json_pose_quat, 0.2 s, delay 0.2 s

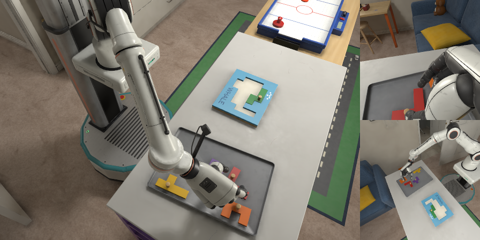R 768 -230 88, 18 61 -78, 93 -36 -7, 35, tips 21 27 177, 22 106 178, 9 62 105, -14 57 94, -31 56 84. Base. Camera 785 -582 856, -31 49 -82, 85 53 0
{"arm": {"position": [0.768, -0.230, 0.088], "rotation": [0.216, -0.786, -0.521, -0.255], "gripper": 0.035, "thumb": [0.021, 0.027, 0.177], "index": [0.022, 0.106, 0.178], "middle": [0.009, 0.062, 0.105], "ring": [-0.014, 0.057, 0.094], "little": [-0.031, 0.056, 0.084]}, "base": [0.000, 0.000, 0.000]}

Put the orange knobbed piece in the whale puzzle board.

{"arm": {"position": [0.780, -0.318, 0.088], "rotation": [0.177, -0.807, -0.491, -0.276], "thumb": [0.021, 0.028, 0.177], "index": [0.022, 0.105, 0.178], "middle": [0.009, 0.062, 0.106], "little": [-0.030, 0.056, 0.085]}}
